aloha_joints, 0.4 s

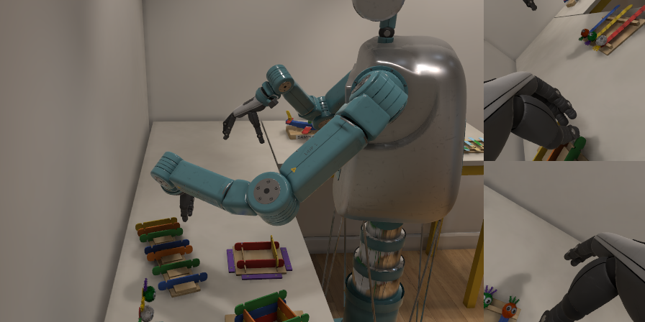R joints 40 23 -42 126 15 -107 49, 456 -122 952, 0 0 -100, 100 0 0, 96, tips 15 -12 123, 21 106 124, 4 106 125. L joints 45 34 -37 74 82 -71 -61, 524 199 835, 1 -8 -100, -24 97 -8, 9, tips 15 -35 124, 24 -59 126, 6 -59 125. Torso joints 318. Base. Camera 56 1287 1508, 25 -88 -40, -96 -28 2
[0.790, 0.587, -0.652, 1.298, 1.433, -1.241, -1.069, 0.10, 0.015, -0.035, 0.124, 0.024, -0.059, 0.126, 0.006, -0.059, 0.125, 0.702, 0.396, -0.725, 2.196, 0.262, -1.871, 0.856, 1.00, 0.015, -0.012, 0.123, 0.021, 0.106, 0.124, 0.004, 0.106, 0.125, 0.318, 0.000, 0.000, 0.000]

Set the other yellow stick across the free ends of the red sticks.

[0.914, 0.428, -0.686, 1.009, 1.247, -0.987, -0.812, 0.10, 0.015, -0.034, 0.124, 0.024, -0.059, 0.126, 0.006, -0.058, 0.125, 0.702, 0.395, -0.726, 2.196, 0.262, -1.871, 0.856, 1.00, 0.015, -0.012, 0.123, 0.021, 0.106, 0.124, 0.004, 0.106, 0.125, 0.318, 0.000, 0.000, 0.000]
